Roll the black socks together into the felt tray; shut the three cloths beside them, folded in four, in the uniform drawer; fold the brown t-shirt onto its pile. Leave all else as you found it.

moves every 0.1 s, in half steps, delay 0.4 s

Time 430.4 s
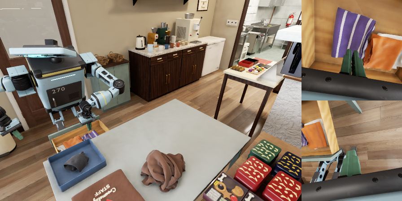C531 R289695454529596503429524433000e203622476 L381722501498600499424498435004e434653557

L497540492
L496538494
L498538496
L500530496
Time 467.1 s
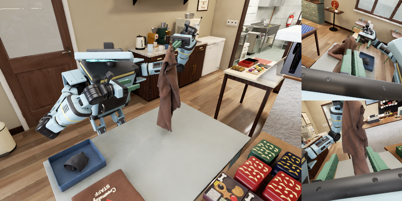C531 R481590446578503562562500422066e376635412 L531555484445526420417500556004e555607567

R556492526500494500500
R560490529500492500495
R560492529500492500500
R560492529500494500495
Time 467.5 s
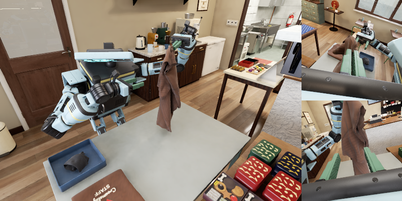C531 R489589450576503565565500424051e387634413 L531555483445526420417500556004e555607568

R556490526500494500500
R550492524500494500495
R541494519500496500500
R529496514500498500500
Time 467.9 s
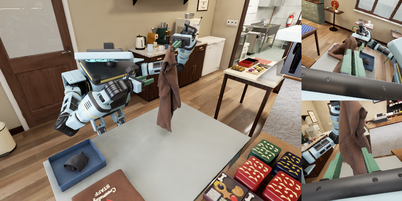C531 R501587456572504569569500428041e398632414 L531555484446526420417500556004e555606568

R516498507500498498500
hold
hold
hold
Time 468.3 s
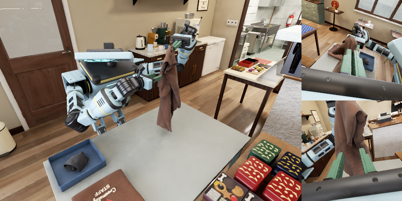C531 R511585461569504572572500431036e410629418 L531555484446526420417500556004e555606568

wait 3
R503502508500504502494
R507504519500508502489
R508504525500510500500
R512504525500508498500
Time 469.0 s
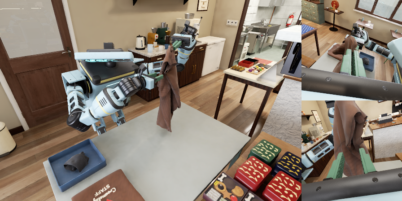C531 R513585461569503573573500431036e412629418 L531555484445526420417500556004e555606568

R516500523500506500500
R522500522
R524500524
R526502524
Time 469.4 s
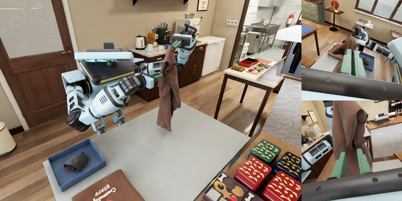C531 R514586465572504569569500428025e411628418 L531555484445526420417500556004e555606568

R523500520
R517498515
R508500507
R502500502
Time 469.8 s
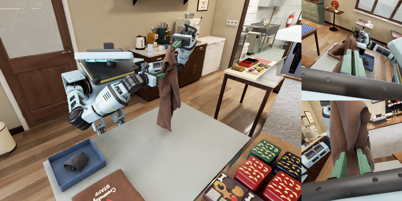C531 R518586470574504568568500426025e414626419 L531555484446526420417500556004e555606568

hold
hold
hold
R500500500500500500495
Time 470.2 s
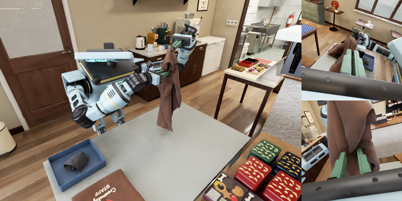C531 R522586473574504568568500426025e418625421 L531555484446526420417500556004e555606568

hold
hold
hold
hold
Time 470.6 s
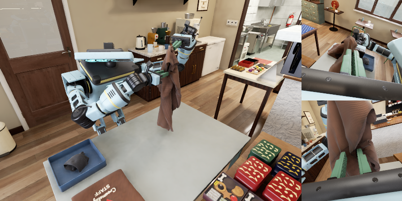C531 R522586473574504567568500426019e418625421 L531555484446526420417500556004e555606568

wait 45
R500500500500500500495
hold
hold
hold
R500500500500500500495
hold
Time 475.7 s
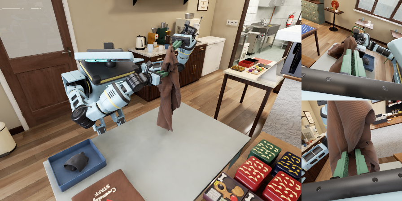C531 R522586473574504567568500426015e418625421 L531555484446526420417500556004e555606568

hold
hold
R500500500500500500497
hold
